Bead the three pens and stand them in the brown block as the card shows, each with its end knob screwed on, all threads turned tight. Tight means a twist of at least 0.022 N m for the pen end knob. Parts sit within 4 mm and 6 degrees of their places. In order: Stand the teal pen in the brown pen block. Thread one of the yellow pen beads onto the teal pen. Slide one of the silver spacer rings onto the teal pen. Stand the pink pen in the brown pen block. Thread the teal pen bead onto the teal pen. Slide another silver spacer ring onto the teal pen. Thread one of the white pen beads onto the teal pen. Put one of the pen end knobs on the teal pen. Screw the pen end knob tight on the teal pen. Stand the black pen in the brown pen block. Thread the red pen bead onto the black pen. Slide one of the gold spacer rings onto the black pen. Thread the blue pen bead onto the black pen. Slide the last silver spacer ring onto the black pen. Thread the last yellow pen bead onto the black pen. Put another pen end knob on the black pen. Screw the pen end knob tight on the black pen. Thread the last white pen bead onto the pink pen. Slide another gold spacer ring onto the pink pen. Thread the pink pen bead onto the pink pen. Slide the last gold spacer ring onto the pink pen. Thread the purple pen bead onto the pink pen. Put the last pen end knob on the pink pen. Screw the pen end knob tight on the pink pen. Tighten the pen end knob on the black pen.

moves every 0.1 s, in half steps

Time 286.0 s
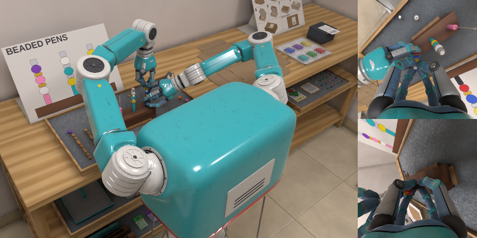C540 R480706521416553491545560433011t500490623i512500624m500514624r487500623e589660554 L478686521500600500429500430007t500508624i513500624m500488624r493500623e447638456

Ri489503494m501487494r510502495 L500496500500582500500
Ri489503494m501487494r510503495 L500496497503598500500
Ri489503494m501487494r510503495 L500498497503602500500t500493496i488500494m500512494r509500495
Ri489503494m501487494r511503494 L501498498503604500500t500492495i487500493m500513493
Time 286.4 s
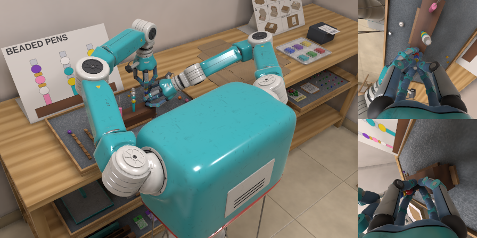C540 R479706521416553491545560433011t500490623i511500623m500514624r487500623e589660554 L478686521500600500402500481007t500508623i513500624m500488624r493500623e446640456

Ri489503495m501487494r511503494 L503498500502604501500t500491495i486500493m500514493r511500494
Ri489503495m501487494r511503494 L501496498502602501500
Ri489503495m501487494r511503494 L500496497502602501500i486500493r510500494
Ri489503495m501488494r511503494 L498498499503604500500m499514493
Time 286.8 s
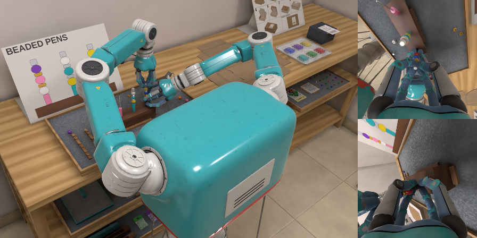C540 R479706521416553491545560433011t500490623i511500623m500514624r486500623e589660554 L478686521500600500423500564006t500507623i513500624m500488624r493500623e446641456

Ri489503494m501488494r511503494 L498498499503604500500
Ri489503494m501488494r511503494 L500496497502602501500
Rt500506497i489503494m501488494r511503494 L500496497502602501500
Ri489503495m501488494r511503494 L498498499502602501500m499515492
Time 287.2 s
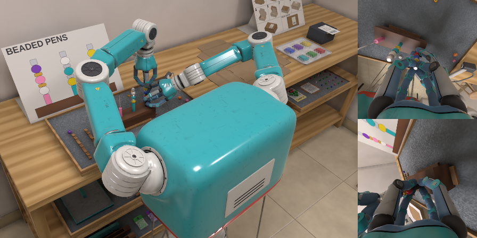C540 R479706521416553491545560433011t500490623i511500623m500514624r486500623e589660554 L478686521501600500490500599006t500507623i512500623m500488624r492500623e446642456

Ri489503495m501488494r511503494 L497498498502602501500
Ri489503495m501488494r511503494 L497496498502604501500m499515492
Ri489503494m501488494r511503494 L498496499502604501500m499515492
Ri489503494m501488494r511503494 L498498499502602501500m498515492
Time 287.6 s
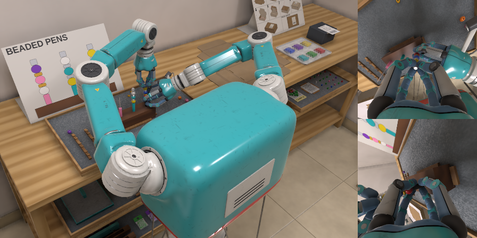C540 R479706521416553491545560433011t500489624i511500624m500514624r487500623e589660554 L478686521500600500563500578006t500508623i512500623m500488623r492500623e446643456

Ri489503494m501488494r511503494 L498498499503602500500m498515492r510500495
Ri489503494m501488494r511503494 L498496499503602500500m498515492
Ri489503495r511503495 L498496499502602501500m498515492r509500495
Ri489503495r511503495 L500498500502604501500m498515492
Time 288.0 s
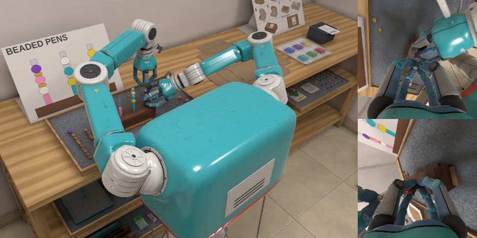C540 R479706521416553491544560433011t500489624i512500623m500514623r487500623e589660554 L478686521500600500598500521006t500508623i512500623m500488623r492500623e446644456

Ri489503495r510503495 L500498500500604500500m498515492
Ri489503494m501488494r510503494 L500496500500602500500t499492495m498515492
Ri489503494m501488494r510503494 L500496500503602500500t499492495m498515492
Ri489503494m501488494r510503494 L500496500503604500500t499491495m498515491
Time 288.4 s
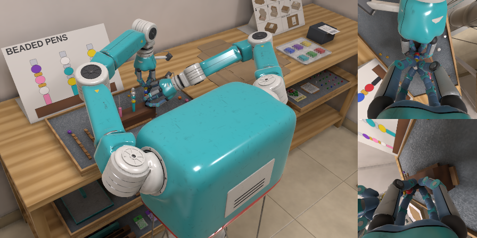C540 R479706521416553491544559433011t500489624i512500624m500514623r487500623e589660554 L478686521500600500579499438006t500508623i513500624m500488623r492500623e446645457

Ri489503495m501488495r510503495 L500496500503604500500t499491495m498515491
Ri489503494m501488494r509503495 L500496500503602500500t499491496m498515492
Ri489503494m501488494r509503495 L501496498502602501500t499491496m497515492
Ri489503494m501488494r509503495 L501496498502602501500m497515492
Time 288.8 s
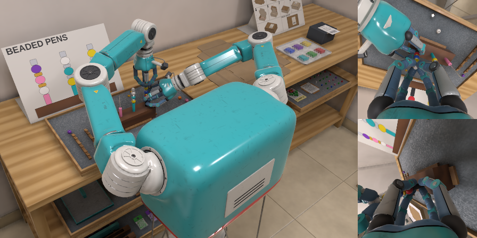C540 R479706521416553491544559433011t500489624i512500623m500514623r487500623e589660554 L478686521500600500512500401006t500508624i513500624m500488623r493500623e446645457

Ri489503494m501488494r509503495 L503496500502596501500t499491495m497515492
Ri489503495m501488495r509503496 L501496498500560500500m497515491
Ri489503495m501488495r509503496 L501496498500522500500m497515491
Ri489503495m501488495r509503496 Lt499491495m497515491
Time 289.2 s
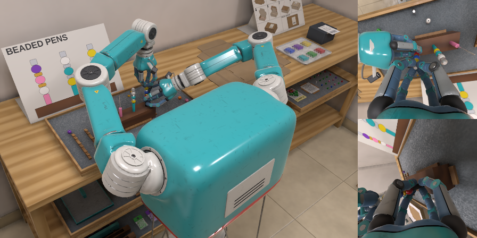C540 R480706521416553491545559433011t500489623i512500623m500514624r487500623e589660554 L478686521500600499466500406006t500508624i513500624m500488623r492500623e446645457

Ri489503495m501488494r509503495 Lt499491495m497515492
Ri489503495m501488494r509503495 L500496500500498500500t499493496i489500495m498512494r507500496
Ri489503495m501488494r509503495 L500496500500494500500t500498499i496500498m499504498r502500499
Ri489503494m501488494r509503495 L501496498500484500500t500501500i501500500m500499500r499500500
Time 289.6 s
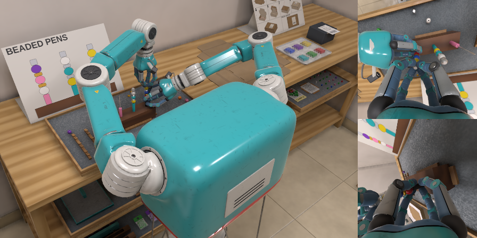C540 R480706521416553491545559433011t500489624i512500624m500514624r487500623e589660554 L478686521500600499467499406007t500508624i513500624m500488623r492500623e446645457

Ri489503494m501488494r509503495 L501498498502454501500t500502500i502500500m500498500r498500500
Ri489503494m501488494r509503495 L500498497502424501500t500503500i503500500m500497500r497500500
Ri489503494m502488494r509503495 L500496497500408500500t500504500i504500500m500496500r495500500e497504500
Ri489503495m502488494r509503495 L501496498498400499500t500508499i505500499m500495500r492500500
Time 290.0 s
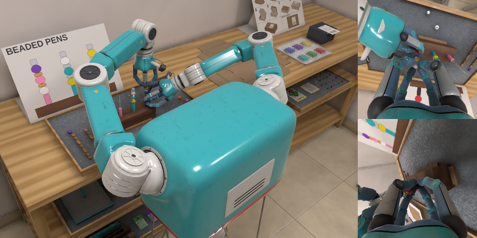C540 R479706521416553491545559433011t500489623i512500623m500514624r487500623e589660554 L478686521500600500508500400012t500511624i516500624m500486624r490500623e446645457

Ri489503495m502488494r509503495 L503498500498398499500t500508499m500498500
Ri489503495m502488494r509503495 L501498498498398499500i500500499
Ri489503495m502488494r509503495 L501498498500396500500t500501500i498500500r498500500
Ri489503495m502488494r509503495 L501498498500396500500
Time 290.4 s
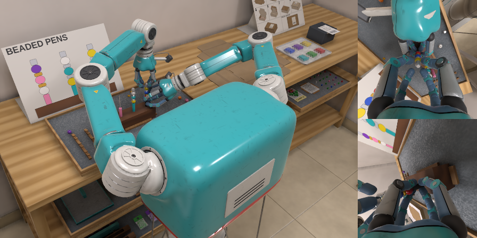C540 R479706521416553491545560433011t500490623i512500623m500514624r487500623e589660554 L478686521500600500582500442023t500519623i519500623m500483624r483500623e446645457

Ri489503495m502488494r509503495 L501498498498398499500t500498500i498500500
Ri489503495m502488494r509503495 L501498498498398499500
Ri489503495m502488494r509503496 L501498498498396499500
Ri489503495m502488494r509503496 L501496498497396500500
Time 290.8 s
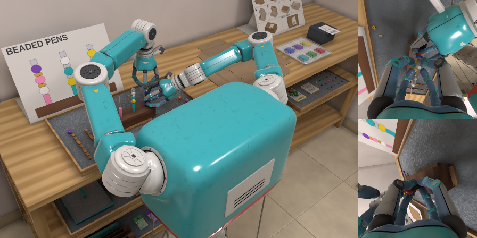C540 R480706521416553491545560433011t500490623i512500624m500514624r487500623e589660554 L478686521500600500599499517021t500517623i517500623m500483624r483500623e446644456

Ri489503495m502488494r509503496 L501496498499398502500
Ri489503495m502488494r509503495 L501498498500398500500
Ri489503494m502488494r509503495 L501498498498396499500
Ri489503494m502488494r509503495 L501498498498396499500
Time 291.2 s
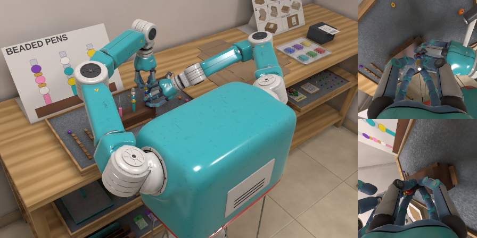C540 R479706521416553491545560433011t500489623i512500624m500514624r487500623e589660554 L478686521500600500558500581021t500517623i517500623m500483624r483500623e446643456

Ri489503494m502488494r509503495 L501498498500398500500e499502502
Ri489503495m502488494r509503495 L501496498500398500500
Ri489503495m502488494r509503496 L501496498498396499500
Ri489503495m502488494r509503496 L501496498497396500500
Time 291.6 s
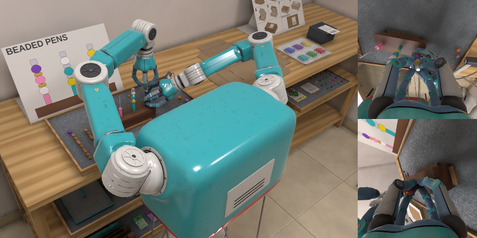C540 R479706521416553491545560433011t500490623i512500624m500514624r487500623e589660554 L478686521500600500484500599021t500517623i517500623m500483624r483500623e446643456

Ri489503495m502488494r509503496 L501498498497398500500
Ri489503495m502488494r509503495 L501498498500398500500
Ri489503494m502488494r509503495 L501498498500396500500
Ri489503494m502488494r509503495 L501496498498396499500
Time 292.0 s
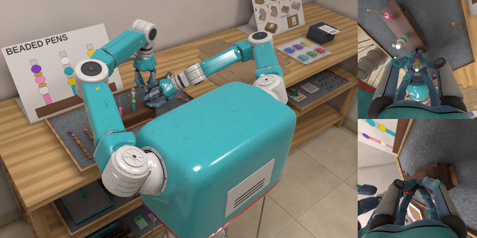C540 R479706521416553491545560433011t500490623i512500624m500514624r487500623e589660554 L478686521500600501419500559021t500517623i517500623m500483624r483500623e446641456

Ri489503494m502488494r509503495 L501496498498398499500
Ri489503495m502488494r509503496 L500498497498398499500
Ri489503495m502488494r509503496 L500498497497396500500
Ri489503495m502488494r509503496 L501496498497396500500
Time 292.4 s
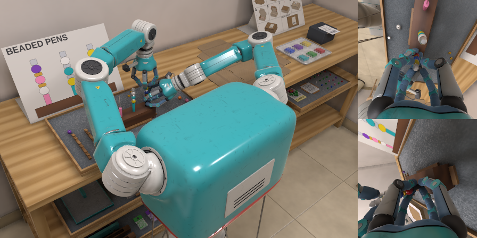C540 R479706521416553491545560433011t500490623i512500624m500514624r487500623e589660554 L478686521500600500401500485021t500517623i517500623m500483624r483500623e446640456

Ri489503495m502488494r509503495 L503496500500398500500
Ri489503495m502488494r509503495 L501498498500404500500
Ri489503494m502488494r509503495 L501498498498440499500e500502500
Ri489503494m502488494r509503495 L500498500500480500500
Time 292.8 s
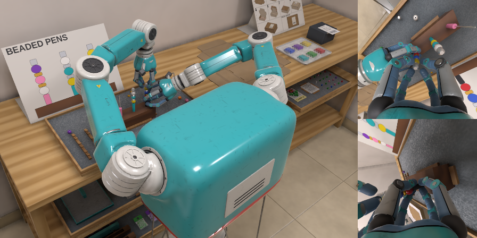C540 R480706521416553491545560433011t500490623i512500624m500514624r487500623e589660554 L478686521500600500430500429021t500517623i517500623m500483624r483500623e446639455

Ri489503495m502488494r509503496 L501498498
Ri489503495m502488494r509503496 L501496498500500500500
Ri489503495m502488494r509503496 L501496498
Ri489503494m502488494r509503495 Lt500496500i495500500m500505500r504500500
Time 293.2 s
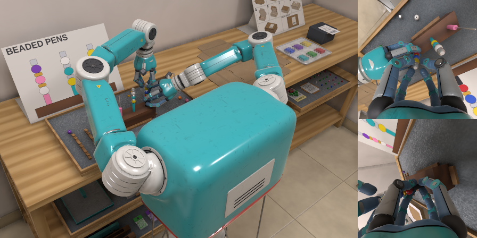C540 R480706521416553491545560433011t500490623i512500624m500514624r487500623e589660554 L478686521500600500431500428021t500517623i517500623m500483624r483500623e446639456

Ri489503494m502488494r509503495 Lt500495500m500506500r505500500
Ri489503494m502488494r509503495 Lt500495500i494500500m500506500
Ri489503495m502488494r509503496 Lt500495500i498500499m500507499r505500500
Ri489503495m502488494r509503496 Lt500495500i499500499m500502499r505500500
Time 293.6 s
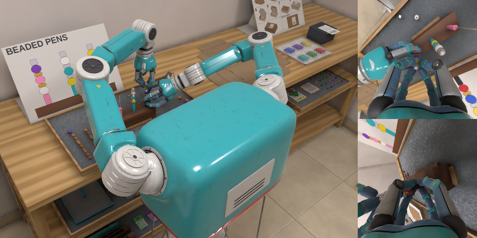C540 R479706521416553491545560433011t500489623i512500623m500514624r487500623e589660554 L478686521500600500431500428012t500512623i514500624m500487624r487500623e446639456

Ri489503495m502488494r509503495 Lt500495500i500500499m500501499r505500500
Ri489503495m502488494r509503495 Lt500500499r505500500
Ri489503495m502488494r509503495 Lr506500500
Ri489503495m502488494r509503496 Lt500497498i496500498m500506497r503500498
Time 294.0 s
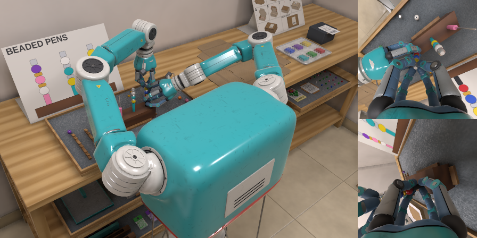C540 R479706521416553491545560433011t500490623i512500624m500514624r487500623e589660554 L478686521500600500431500428010t500510623i515500624m500487624r491500624e446639456

Ri489503495m502488494r509503496 Lt500492497i490500496m500510495r508500495
Ri489503494m502488494r509503495 L501498498500506500500t500490496i486500493m500514493r511500492
Ri489503494m502488494r509503495 L501498498500542500500
Ri489503494m502488494r509503495 L501496498500582500500
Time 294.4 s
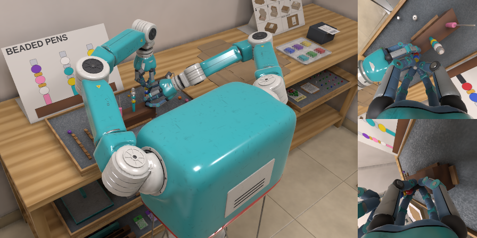C540 R479706521416553491545560433011t500490623i511500623m500514624r487500623e589660554 L478686521500600500422500438006t500508623i514500623m500489623r494500622e446639456

Ri489503495m502488494r509503495 L501496498500600500500
Ri489503495m502488494r509503495 L501498498502604501500
Ri490503495m502488494r509503495 L501498498502604501500
Ri489503495m502488494r510503495 L501496498503602500500
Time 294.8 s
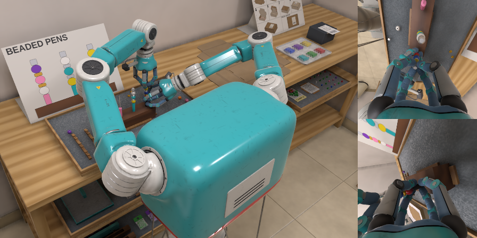C540 R479706520416553491545560433011t500490623i511500623m500514624r486500623e589660554 L478686521500600500401500510006t500508623i514500623m500489623r493500623e447641456

Ri490503495m502488494r510503495 L501496498503602500500
Ri490503495m502488494r510503495 L498496499502604501500
Ri490503495m502488494r510503495 L500498497502604501500t500492496r509500495
Ri490503495m502488494r510503495 L500498497500602500500
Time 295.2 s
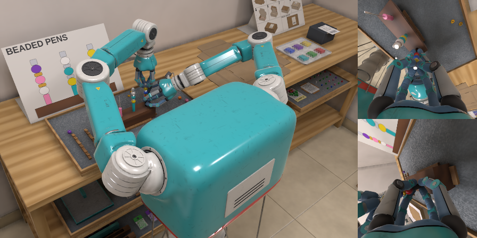C540 R479706521416553491545560433011t500490623i511500623m500514624r486500623e589660554 L478686521500600500437500577006t500508623i514500623m500489623r493500623e446642456

Ri490503495m502488494r510503495 L497496498500602500500
Ri490503495m502488494r510503495 L497498498502602501500
Ri490503495m502488494r510503495 L497498498503602500500
Ri490503495m502488494r510503495 L497496498503604500500
